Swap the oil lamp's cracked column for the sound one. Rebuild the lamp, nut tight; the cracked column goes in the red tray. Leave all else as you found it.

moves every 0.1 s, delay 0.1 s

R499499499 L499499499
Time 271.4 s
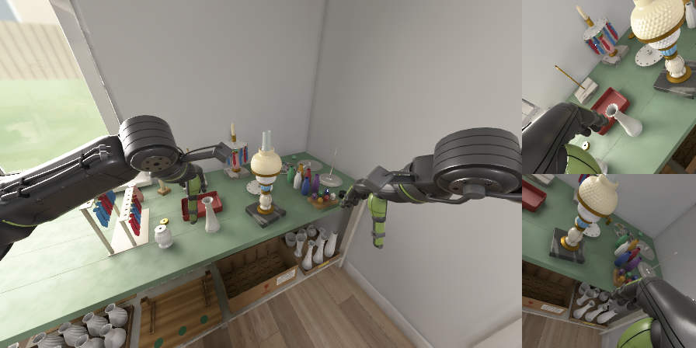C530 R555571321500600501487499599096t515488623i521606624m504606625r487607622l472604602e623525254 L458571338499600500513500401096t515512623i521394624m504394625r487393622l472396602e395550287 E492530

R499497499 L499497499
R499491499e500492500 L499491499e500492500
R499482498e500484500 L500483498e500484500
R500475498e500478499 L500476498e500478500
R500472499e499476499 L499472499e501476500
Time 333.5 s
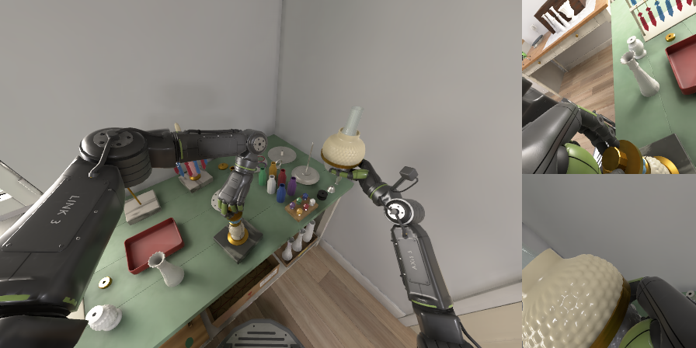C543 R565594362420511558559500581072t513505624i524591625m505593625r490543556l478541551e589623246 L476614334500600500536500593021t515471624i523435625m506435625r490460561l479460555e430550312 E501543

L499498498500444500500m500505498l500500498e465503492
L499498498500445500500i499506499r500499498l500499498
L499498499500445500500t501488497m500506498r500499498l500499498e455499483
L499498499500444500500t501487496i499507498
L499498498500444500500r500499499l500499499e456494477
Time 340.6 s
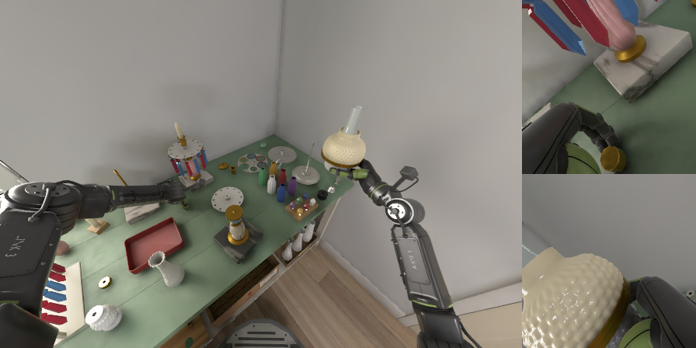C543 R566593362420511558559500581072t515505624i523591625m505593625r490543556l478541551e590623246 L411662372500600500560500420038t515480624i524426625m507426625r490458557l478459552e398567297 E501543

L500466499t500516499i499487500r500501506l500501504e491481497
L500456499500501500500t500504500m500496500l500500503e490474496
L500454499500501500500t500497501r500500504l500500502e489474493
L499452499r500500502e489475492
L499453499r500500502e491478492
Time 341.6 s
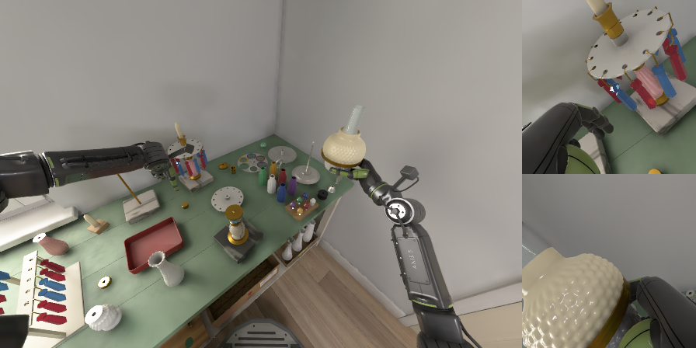C543 R566593362420511558559500581072t515505624i523591625m505593625r490543556l478541551e590623246 L411617372500600500558500419074t515498625i524409625m507409625r490460566l479460559e387543288 E501543

L500455492500502500500e494480489
L502467481500511500500
L504479468500521500500
L505490461500528500500
L504498460500531500500
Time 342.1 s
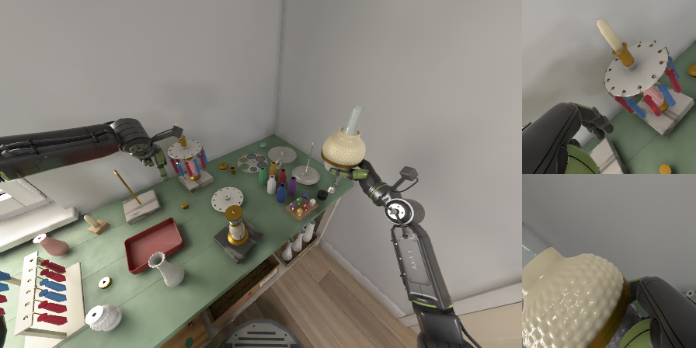C543 R566594362419511558559500581072t515505624i523591625m505593625r490543556l478541551e590623246 L412601364500600500544500410074t515498625i524409625m507409625r490460566l478461559e380538279 E501543

L504502460500533500500
L505503460500533500500
L506502461500533500500
L507502461500533499500
L508502463500533500500
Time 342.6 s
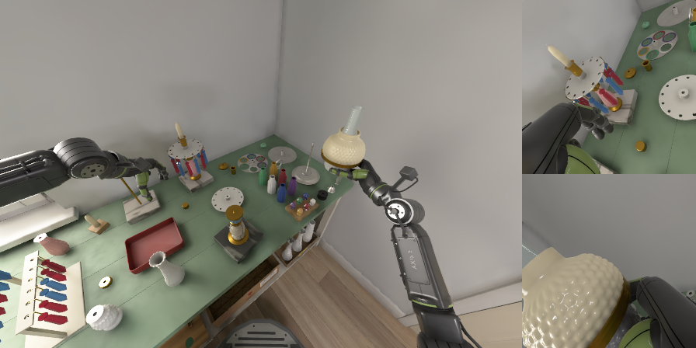C543 R566593363420511558559500581072t515505624i523591625m505593625r490543556l478541551e590623247 L416602342500600501480500402074t515498625i524409625m507409625r490460566l478461559e367548253 E501543

L509502466499533500500
L511503470499533500500
L513503474499533500500
L516503478500533500500
L518502481500533500500
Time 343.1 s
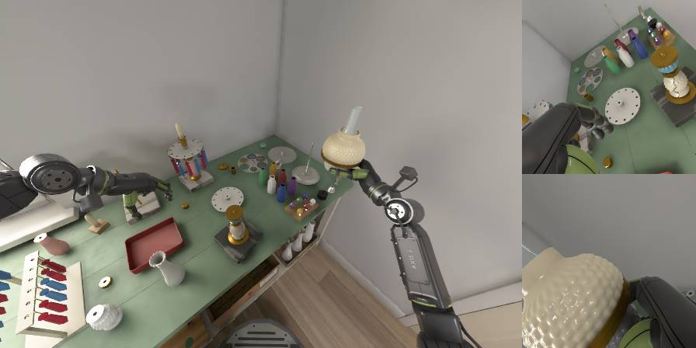C543 R566593363420511558559500581072t515505624i523591625m505593625r490543556l478541551e590623247 L422604326500600500428500431074t515498625i524409625m507409625r490460566l478461559e366552246 E501543

L520502485500533500500e504491518
L523502489500533500500e506487526
L525502493500532500500e509486533
L527503496499532500500
L529502500500533500500
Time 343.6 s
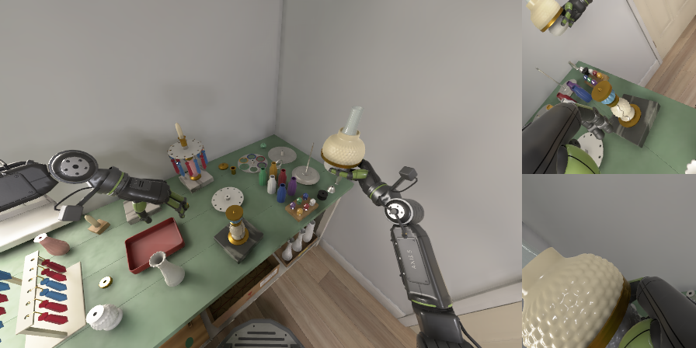C543 R566594363420511558559500581072t515505624i523591625m505593625r490543556l478541551e590623247 L433606320500600500401500484074t515498625i524409625m507409625r490460566l478461559e369546260 E501543

L531503503500533500500
L533503507500532499500
L536502510500533499500e534493552
L537502511500533500500
L537502512501532500500
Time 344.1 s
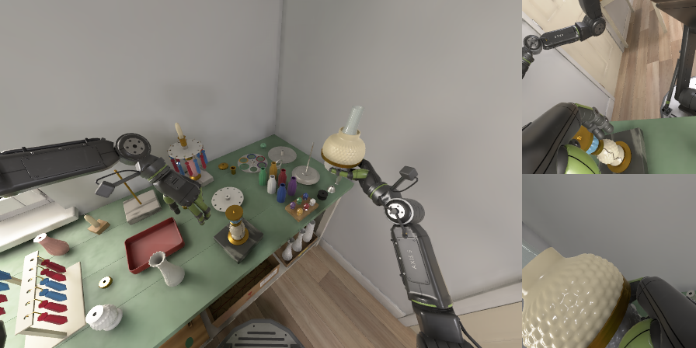C543 R566593363420511558559500581072t515505624i523591625m505593625r490543556l478541551e590623246 L451607324500600500410500544074t515498625i524409625m507409625r490460566l478461559e385542287 E501543

L537503513500532499500
L536502513500532499500e552505541
L534502512501531500500e554502535
L531502510501528500500e552502528
L524502507501522500500
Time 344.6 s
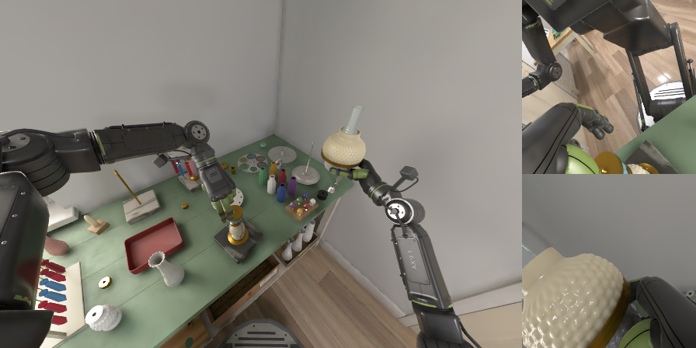C543 R566593362420511558559500581072t515505624i523591625m505593625r490543556l478541551e589623246 L470609331500600500450500586074t515498625i524409625m507409625r490460566l478461559e412544306 E501543

L517500505501515500500
L507499502500508500500
hold
hold
Rt505556483m501469493
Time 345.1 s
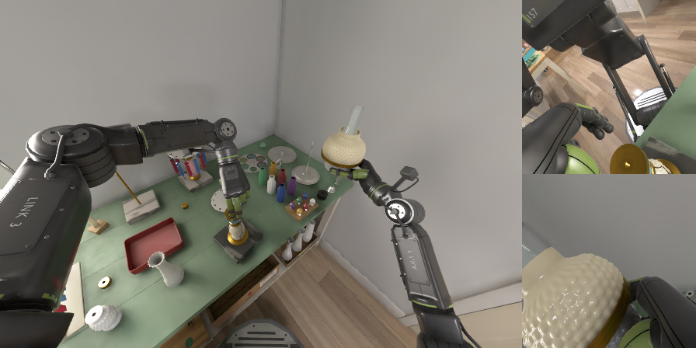C543 R565593362420511558559500581072t515505624i523591625m505593625r490543556l478541551e589623246 L476610334500600499467501595074t515498625i524409625m507409625r490460566l478461559e420545309 E501543

L499501499
L499509499
L498518499
L497520499
L498516499
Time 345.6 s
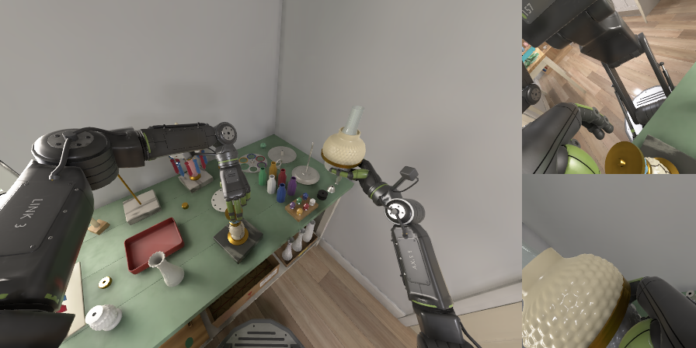C543 R565593362420511558559500581072t514505624i523591625m505593625r490543556l478541551e589623246 L476614334500600499467501594074t515498625i524409625m507409625r490460566l478461559e420548310 E501543

L499508499
L499502498
hold
hold
Lt500496500i500505500m500505500
hold
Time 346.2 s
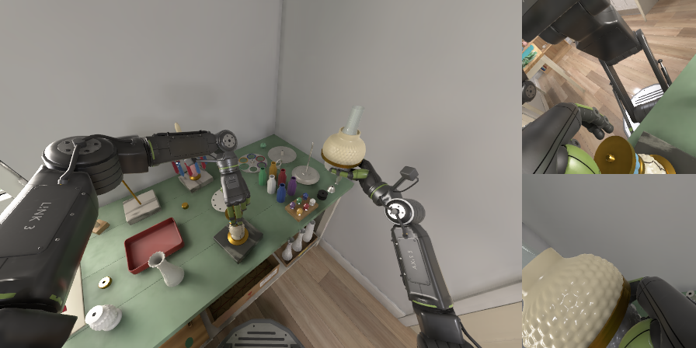C543 R565593362420511558559500581072t514505624i523591625m505593625r490543556l478541551e589623246 L476619334500600499467501594074t515498625i524409625m507409625r490460566l478461559e420551310 E501543

Lt500496500i500505500m500505500
Lt500496500i500505500m500505500
Lt500496500i500505500m500505500
Li500505500m500505500
Lt500496500i500505500m500505500
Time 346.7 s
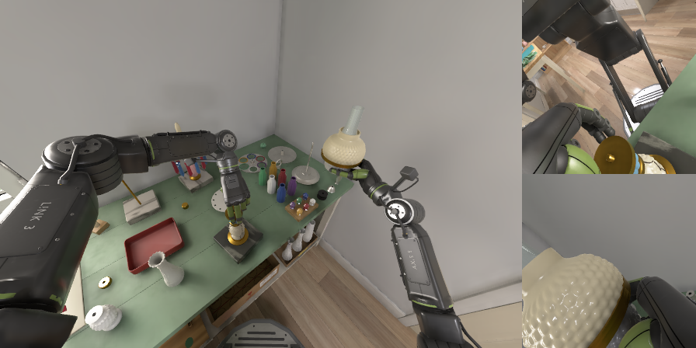C543 R565593362420511558559500581072t514505624i523591625m505593625r490543556l478541551e589623246 L476619334500600499467501594059t515491625i524418625m506417625r490460566l478461559e420551310 E501543

Lt500496500i500505500m500501500
Lt500496500i500499500m500499500
L499499499t500496500i500499500m500499500
Lt500498500i500502500m500503500
Lt500492499i499508499m500506499r500500498l501500498
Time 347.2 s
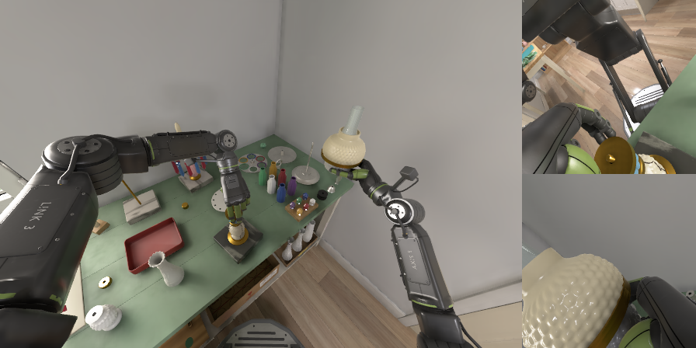C543 R565593362420511558559500581072t514505624i523591625m505593625r490543556l478541551e589623246 L476619334500600499467501594054t515487625i524419626m506418625r490460566l478461559e420551310 E501543

Lt501486498i499511499m500509498r500500497
Lt501484498m500509498l501500497
L499497499t501483498i499511499m500510499r500500497
L499485499r500500497l501500497e500490499
L497472500m499509498r500500497e498484498
L489469502r500500497l500500498e493485496
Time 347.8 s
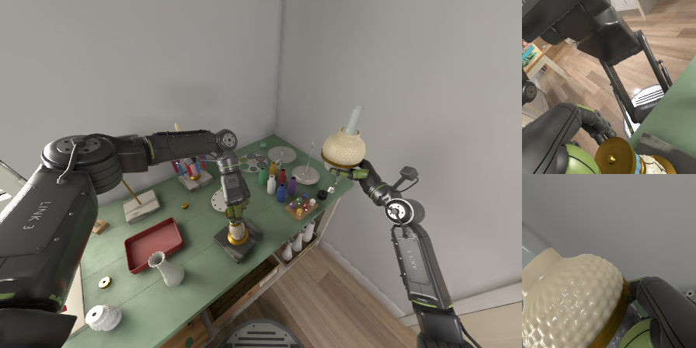C543 R566594362420511558559500581072t514505624i523591625m505593625r490543556l478541551e589623246 L476617334500600499467501594050t515486625i524421625m507420626r490460562l479461556e420549310 E501543

L479475505r500500497l500500498e490488495
L464491509
L452509511
L447521507t501482497r500499498l500499499e478511491
L449526500e476510488
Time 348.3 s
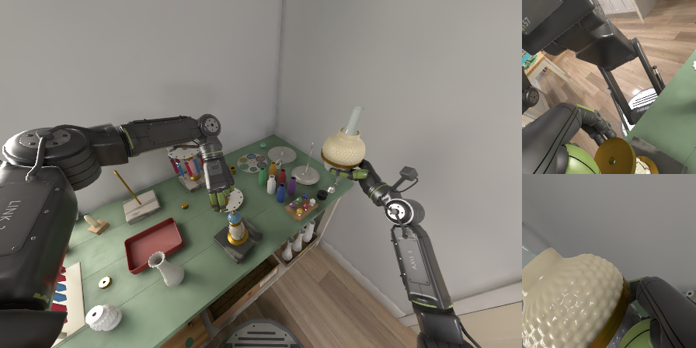C543 R565594362420511558559500581072t514505624i523591625m505593625r490543556l478541551e589623246 L459611338500600499467501594050t515487625i524422626m506421625r491460558l479461553e410547306 E501543

L463527481501500500500
L479528463t500482497r499499499l500499499
L496525451
L506522447e479506485
L510523453m501508498r500498499l500499499e487507490
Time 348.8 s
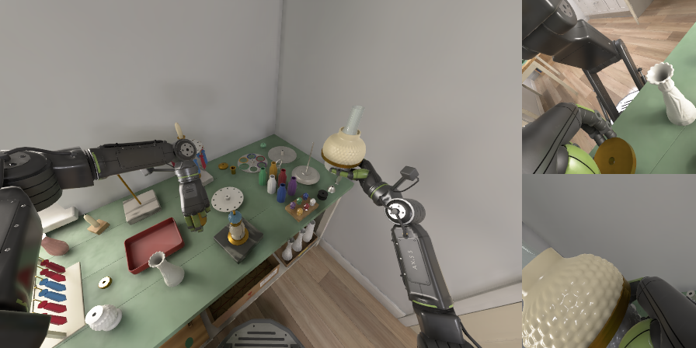C543 R566593362420511558559500581072t514505624i523591625m505593625r490543556l478541551e590623246 L446624326500600500467500594050t515487624i524422626m506421625r490459556l478459551e397551298 E501543

L508526463e493508495
L505531477
L502533488
L501534495
L500534498
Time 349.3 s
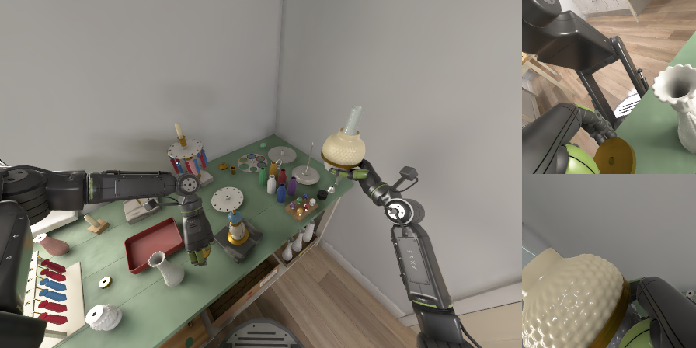C543 R566593363420511558559500581072t514505624i523591625m505593625r490543556l478541551e590623246 L450642310500600500467500594050t514487624i524422626m507421625r490457555l478458550e394559296 E501543

L500535498e511519506
L500534499t502482497e512518506
L500529499e510517504
L499523498e508515503
L499512499
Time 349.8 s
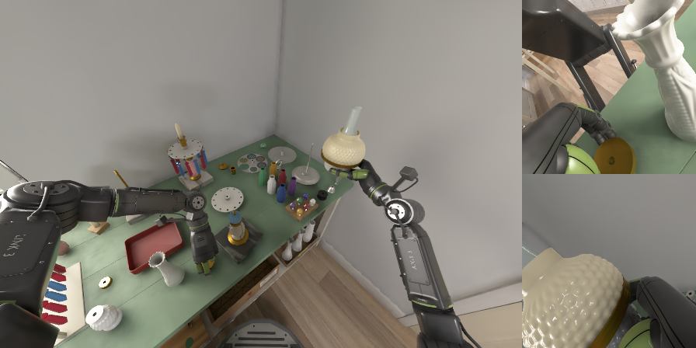C543 R566594363420511558559500581072t514505624i523591625m505593625r490543556l478541551e590623246 L450660309500600500467500594050t515487624i524422626m507421625r490457555l478458550e399569298 E501543

L499503499
hold
hold
Rt507556483 L500500499500499500500t502486499i499507499m499506499
L500500499500498500500t501495500i500502500m500502500
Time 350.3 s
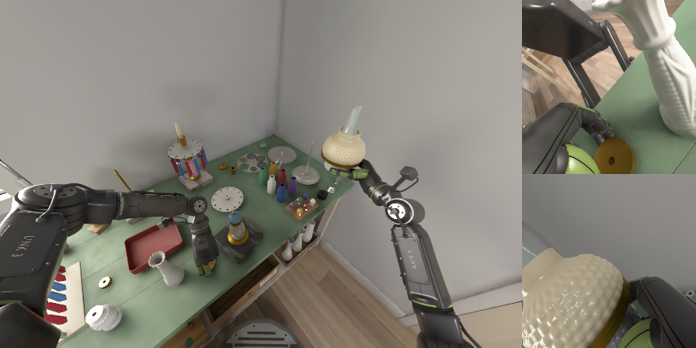C543 R566593363420511558559500581072t514505624i523591625m505593625r490543556l478541551e590623246 L450662310500600500467500594050t515487624i524422625m507421625r490457555l478458550e399569298 E501543

L500500499500497500500t500501500i500499500m500499500
Lt500503500i500497500m501497500
L499500499500498500500t500505500i500495500m500495500
L499497499500497500500t500512500i500486500m500487500r500502504l500501503
L499484499t500513500i500489500m500490500r500501503
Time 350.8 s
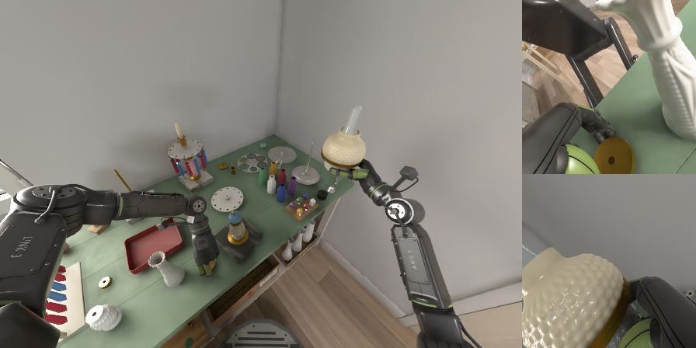C543 R566593363420511558559500581072t515505624i523591625m505593625r490543556l478541551e590623246 L450662310500600500463500593058t515491624i524417626m507417625r490457556l478458550e399569298 E501543

L498469501501498500500t500507500i500494500m500494500r500502507l501502506
L495461508501495500500t500500499r500501504l501501503e488477495
L492461515500489500500t500497500e488479494
L489468524499480500500r500500502l500500502e488486492
L486478530499473500500e489492491
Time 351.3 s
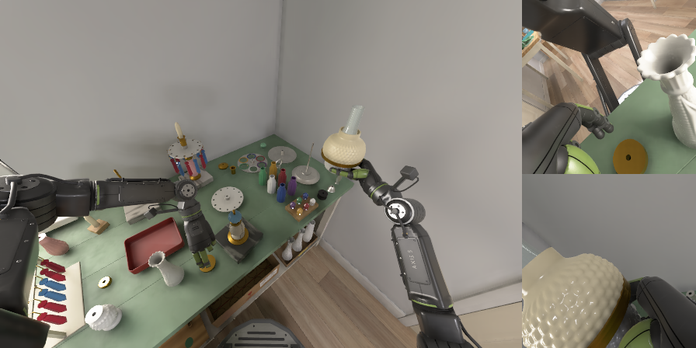C543 R566593363420511558559500581072t515505624i523591625m505593625r490543556l478541551e590623247 L447644316500600500447500585075t515498624i524409626m507408625r490459562l478460556e392559294 E501543

L485484533500469500500r500500502e489495490
L485486533500468500500r500500502l500500502e491496492
L486486532500468500500r500500502
L486485531501469500500
L489486529501469500500l501500501
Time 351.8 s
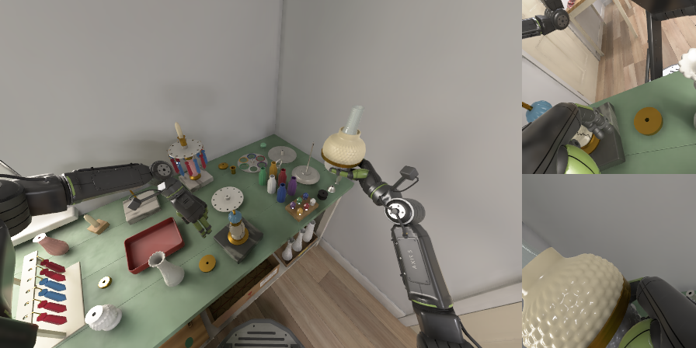C543 R566593363420511558559500581072t515505624i523591625m505593625r490543556l478541551e590623246 L440636334500600500409500541074t515498624i524409626m507408625r490459566l478461559e386557289 E501543

L492486526500468500500e494493494
L496486522500468500500
L499485518501469500500
L503486513501469501500
L507485509500469501500e495484493
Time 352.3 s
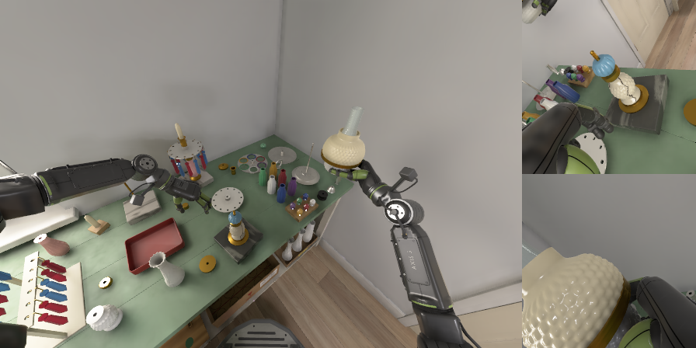C543 R566594363420511558559500581072t515505624i523591625m505593625r490543556l478541551e590623246 L438630346500600500401500483074t515498624i524409626m507408625r490459566l479461560e382553284 E501543

L510486505500469500500e497481495
L512487503500471500500e498480495
L513488500500474500500e501480498
L514489498500478500500e506476503
L513491496500481500500e510473506
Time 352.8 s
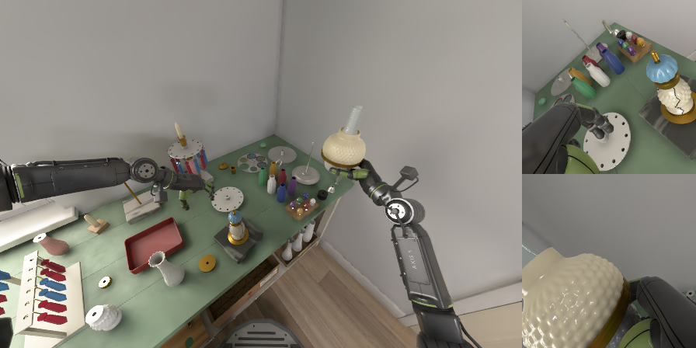C543 R566593363420511558559500581072t515505624i523591625m505593625r490543556l478541551e590623247 L444624348500600500422500438074t515498624i524409626m507408625r490459566l479461560e382541282 E501543

L513491495500482500500e511477507
L514492493500482500500e508487505
L515492493500482500500e502501503
L515492493500482500500e499511503
L519490491500478500500e501515506
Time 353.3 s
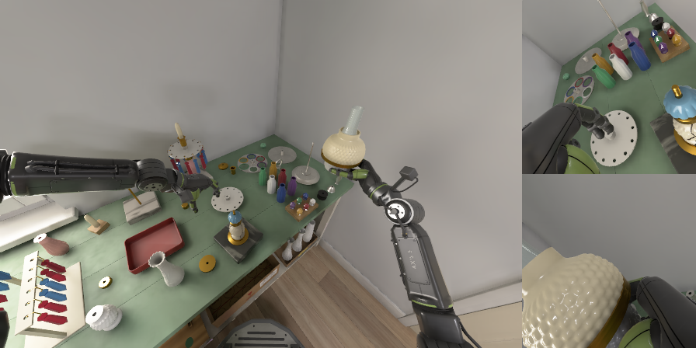C543 R566594363420511558559500581072t515505624i523591625m505593625r490543556l478541551e590623246 L451620346499600500443500418074t515498624i524409626m507408625r490459566l479461560e384536284 E501543

L526487487500472500500
L532485485500468499500
L534484484501467499500
L532486483500469500500
L529488484500471500500e544490531
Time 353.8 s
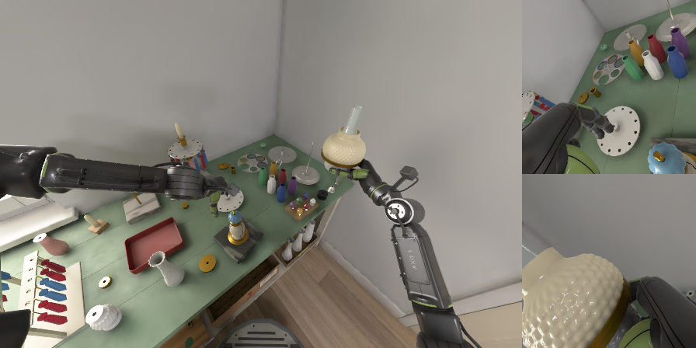C543 R566593363420511558559500581072t515505624i523591625m505593625r490543556l478541551e590623247 L467613339500600500492500400074t515498624i524409626m507408625r490459566l479461560e392539293 E501543

L523490487500476500500
L516492490500483501500
L508495494499490500500
hold
hold
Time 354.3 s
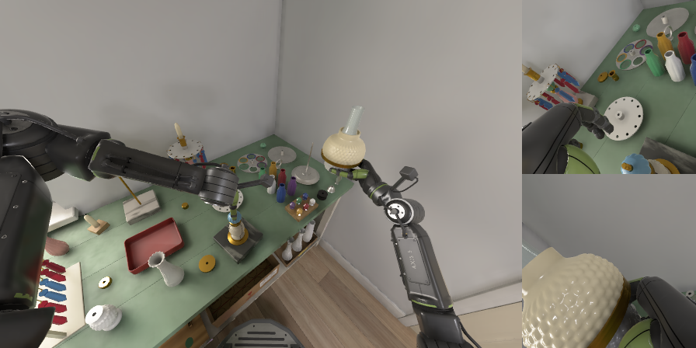C543 R565593363420511558559500581072t515505624i523591625m505593625r490543556l478541551e589623246 L476610334500600500525500403074t515498624i524409626m507408625r490459566l479461560e409536304 E501543

L498499498500500500500
hold
Lt500497500i500501500m500502500
L500507498t500495500i500503500m500505500
L500518496t500495500
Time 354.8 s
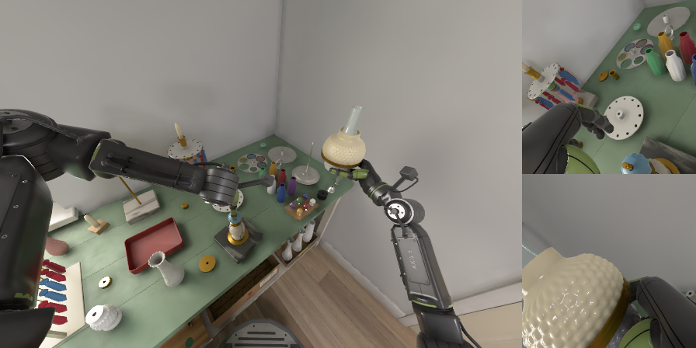C543 R565593363420511558559500581072t515505624i523591625m505593625r490543556l478541551e589623246 L476611334500600500525500403070t515496624i524410626m507410625r490459566l479461560e410537304 E501543

L499526496t500496500i500503500m500505500
L499529498i500503500
L499526499t500499500i500499500m499500500e507514505
L499521498t500494500i500501500m500502500l500500499e506510504
L499512498t500499500i500499500m500501500l500501500e502508502
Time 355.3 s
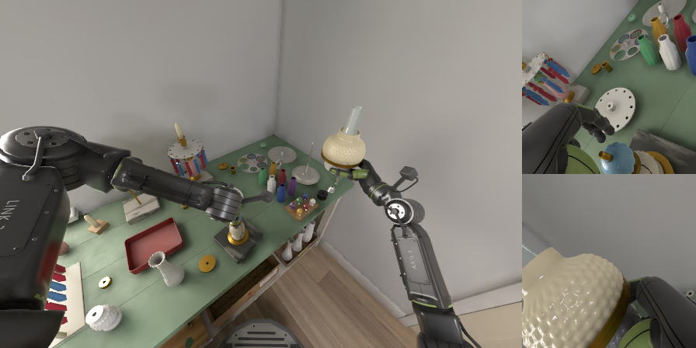C543 R566594363420511558559500581072t515505624i523591625m505593625r490543556l478541551e589623246 L476625333500600500525500403063t515491624i524412626m506414625r490459566l479461560e413545307 E501543

L499504498t500493500i500504500m500504500r500500499l500500499
Lt500502500i500503500m500499500r500500501l500500501
Lm500499500
Lt500499500m500503500r500500501
Lt500496500i500504500m500505500
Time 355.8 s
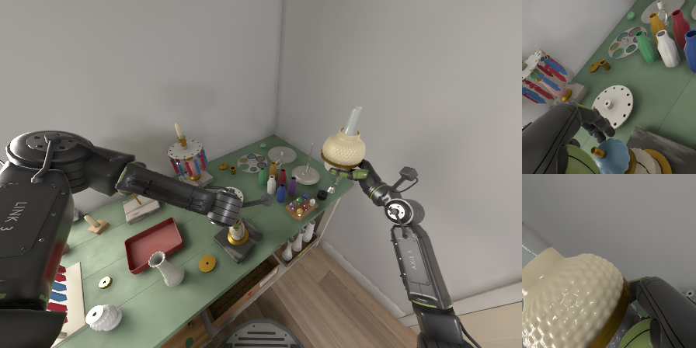C543 R566594363420511558559500581072t515505624i523591625m505593625r490543556l478541551e589623246 L476626333500600500525500403059t515490624i524415626m506416625r490460567l479461560e413546307 E501543

Lm500505500l500500499
Lt500496500i500504500m500505500
Lt500496500i500505500m500505500
Lt500496500i500505500m500505500
Lt500496500i500505500m500505500
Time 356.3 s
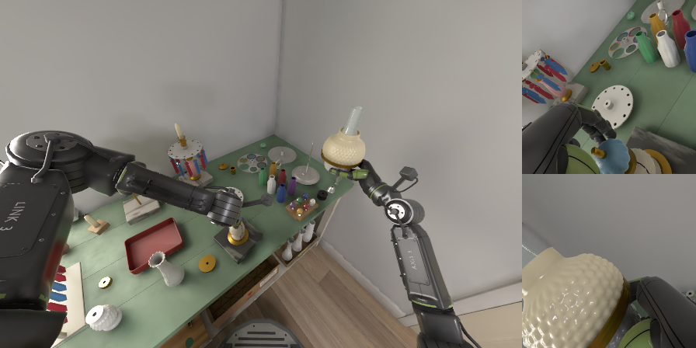C543 R566594363420511558559500581072t515505624i523591625m505593625r490543556l478541551e589623246 L476626333500600500525500403046t515483624i524421626m506424625r490460566l478461559e413546307 E501543

Lt500496500i500506500m500505500
Lt500496500i500506500m500505500
Lt500496500i500506500m500500499
Lt500498499i500502499m500502499
Lt500492498i499505498m500505498r500500498l501500499
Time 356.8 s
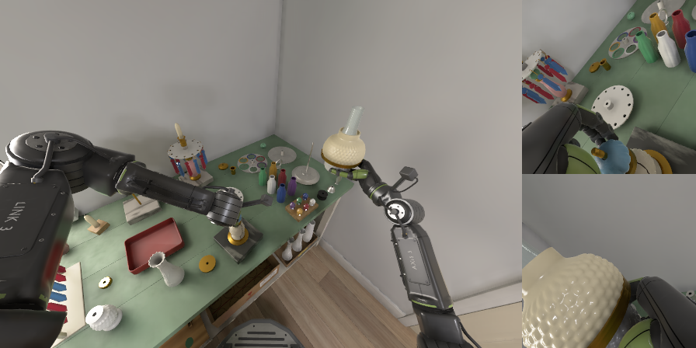C543 R566594363420511558559500581072t515505624i523591625m505593625r490543556l478541551e589623246 L476626333500600500525500403037t515480625i524428626m506427625r490460566l478461559e413546307 E501543

Lt501485497i499508498m500509498r500500497l501500497
Lt501483496i499509498
Lm500509498r500500497l501500497
L499488499i499509499r500500497
L499475499i499509498l500500498
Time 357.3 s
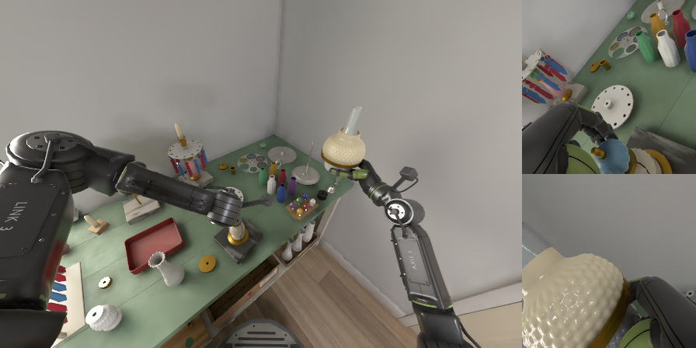C543 R566594362420511558559500581072t515505624i523591625m505593625r490543556l478541551e589623246 L476625333500600500525500403033t515477624i524429625m507429625r490460562l479461556e412546307 E501543

L499465499r500500497l500500498
L499462498e494476493
L493465499t502485497r500500497l500499498
L484469501
L468486503
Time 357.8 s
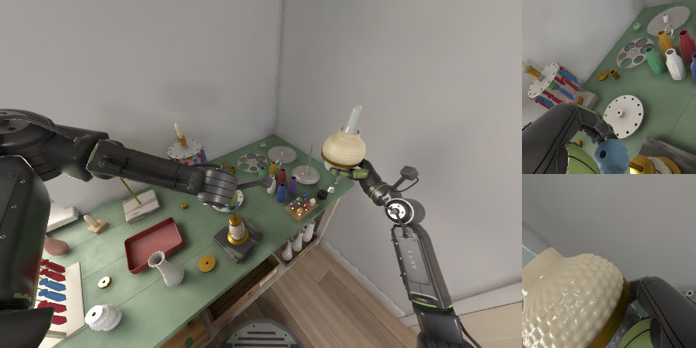C543 R565593363420511558559500581072t515505624i523591625m505593625r490543556l478541551e589623246 L473607333500600500525500403031t515477624i524430625m507431625r491460558l479460553e406535302 E501543

L454506505t501485497i499509499r499499498l500499499e461506476
L446520509e459514473
L446523514e462516472
L451525521e472516477
L458525528t502484497r500498499l500499499e484515486
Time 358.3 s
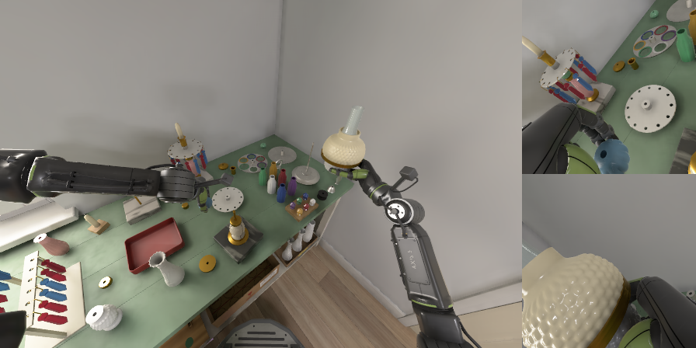C543 R566593363420511558559500581072t515505624i523591625m505593625r490543556l478541551e590623246 L448616341500600499525499403031t515477624i524430626m507431625r490459557l478459552e387541289 E501543

L464524537e493513495
L470523543e503512505
L475525543e510513512
Rt505556483i498469497 L480526538e513514515
L487529526e512517514
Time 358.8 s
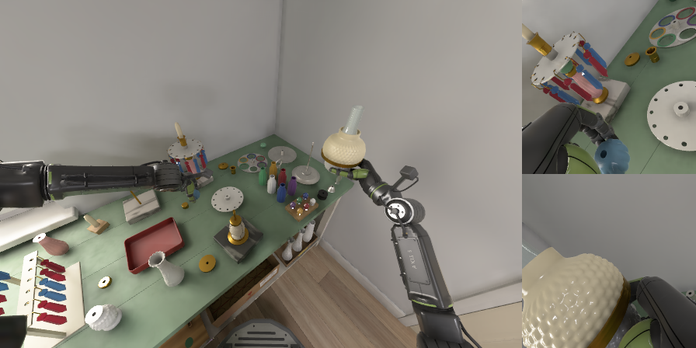C543 R566593363420511558559500581072t515505624i523591625m505593625r490543556l478541551e590623246 L432630362500600499524499403031t516477624i524430626m507431625r490457556l478458551e388547290 E501543

L494531513e511519512
L499534504e511521510
L501535500e510523509
Re501499502 L501534499e510521508
L501535498e511522507
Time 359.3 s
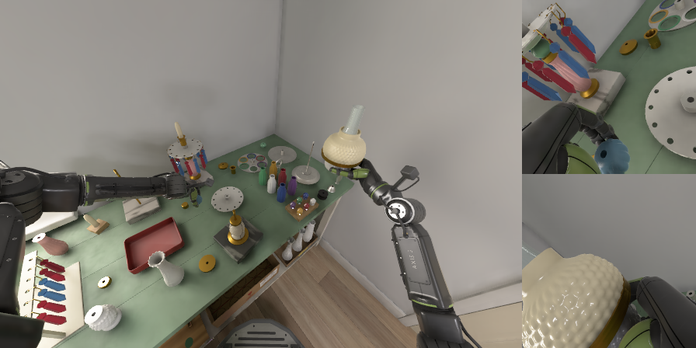C543 R566593362420511558559500581072t514505624i524591625m505593625r490543556l478541551e590623246 L430649366500600499524499403031t516477624i524430626m507431625r490457556l478458551e393558295 E501543

L501530499e511519506
L501529498e510519505
L500516499
L500505498
Rt507556483 Lt502484496i498511497m499509497
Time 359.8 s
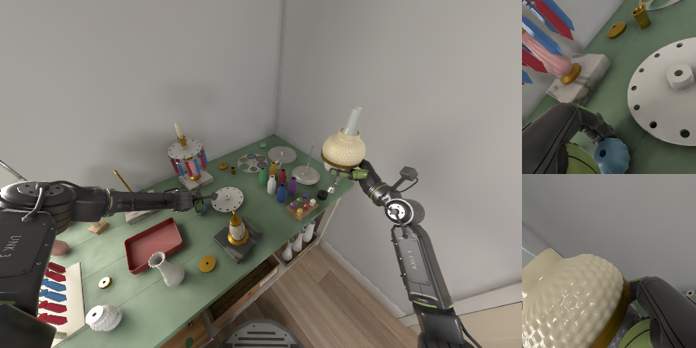C543 R566594362420511558559500581072t514505624i524591625m506593625r490543556l478541551e590623246 L430662366500600500524500403030t516476624i524430626m507431625r490457556l478458551e396566296 E501543

hold
L499499499
hold
L500499499t500489498i499506499m500505499
L500498499500501500500t500497500i500501500m500501500
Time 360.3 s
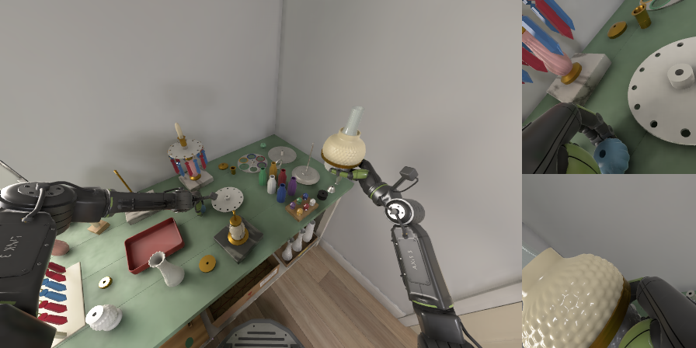C543 R566593362420511558559500581072t514505624i524591625m506593625r490543556l478541551e590623246 L430662366500600500524500403029t516476624i523431625m506433625r490457556l478458551e396566296 E501543

L500498499500502500500t500502500i500498500m500498500
L499498499500502500500t500503500i500497500m500496500
L500499499501502500500t500506500i500494500m500492500r500500501l500500501
Rt508556483i496469497 L500499499501502500500t500516500i500485500m500484500r500500503l500502504
L500494498500503500500t500513500i500488500m500487500r500501503l500501503
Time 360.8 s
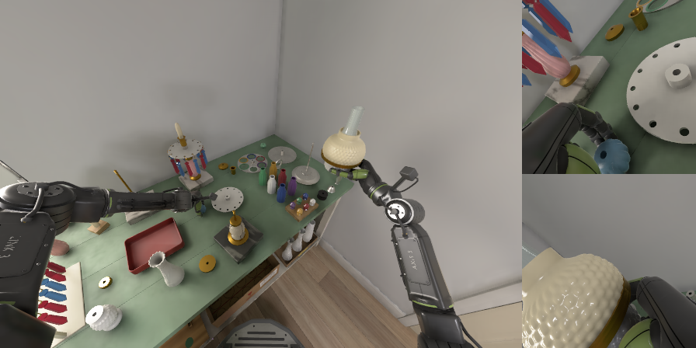C543 R566593362420511558559500581072t514505624i524591625m506593625r490543556l478541551e590623246 L430662366500600500521500402041t516481624i524425626m506426625r490457556l478458551e396566296 E501543

L499479499t499507500r500502506l500501504
L499465499r500501504
L499456499500501500500r500500504l501502504e486480490
Re500500502 L500454499r500500502
L500452499500501500500r500500502l501501503
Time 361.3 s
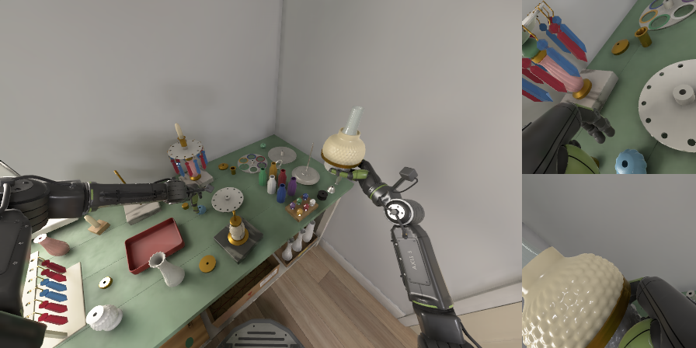C543 R566594362420511558559500581072t516505624i523591625m505593625r490543556l478541551e590623246 L430648366499600500518500402061t515491625i524415625m506415625r490459563l478461557e392560293 E501543

L500454498r500500502
L499451500r500500502e493473492
L502453500500501500500r500501501
L510456504500503500500r500501501
L521464508500509500500
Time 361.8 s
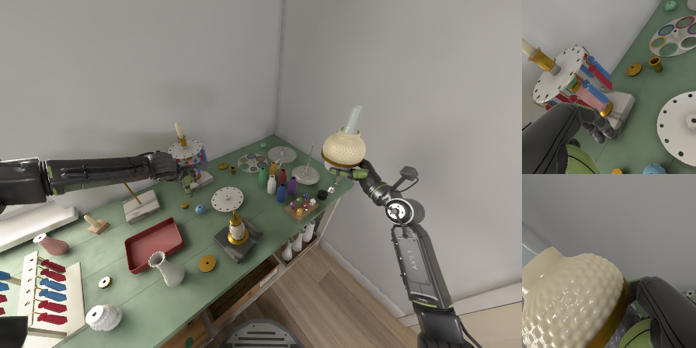C543 R566593363420511558559500581072t516505624i523591625m505593625r490543556l478541551e590623246 L432620367500600500516500401061t515491625i524415625m506415625r490460566l479461559e387545289 E501543

L533476513500520500500
L540489516500528500500
L543495518500532500500e523499520
Rt505556483i498469497 L543497517500532499500e525503521
L542496516501533499500e526509521
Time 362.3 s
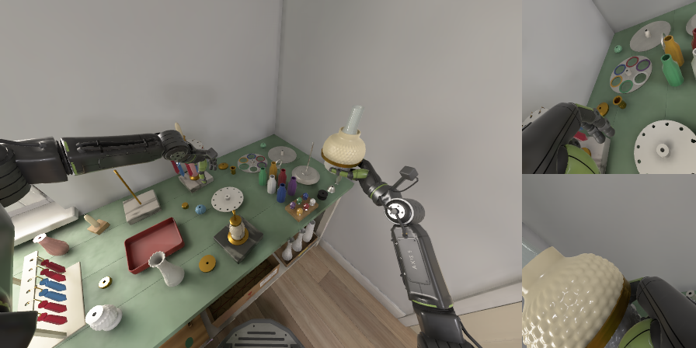C543 R566593363420511558559500581072t516505624i523591625m505593625r490543556l478541551e590623246 L450614375499600500473499404061t515491625i524415625m506415625r490460566l479461559e394543295 E501543

L539497512501533500500
L535497507501533500500
L531496501501533499500
L526497494500533499500
L521497488500533500500
